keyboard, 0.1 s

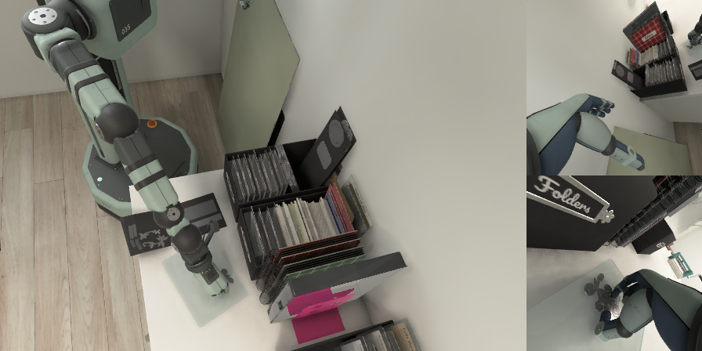R 4 1030 249, -1 100 1, 68 1 -73, 17, tips 13 14 91, 16 49 91, 5 38 54, -8 36 48. L -10 606 844, 0 100 0, -87 0 49, 81, tips 13 10 103, 18 -89 104, 3 -89 105, -11 -90 102. Camera 1031, 11 86 49, 99 -12 0

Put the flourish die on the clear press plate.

R> z18 thumb 1 -6 4 index -2 10 0 middle 0 1 3 ring 0 0 2
